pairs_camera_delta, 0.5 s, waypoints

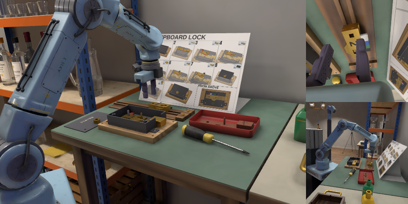R -1 -39 1061, 7 95 31, 58 -29 76, 39. Base. Camera 375, -7 -94 -32

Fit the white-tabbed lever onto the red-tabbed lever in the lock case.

position x=+4 y=+9 z=+9 rotation rx=+0.2 ry=-0.2 rz=-0.3 | base forward=+0 left=+0 turn_left=+0.0
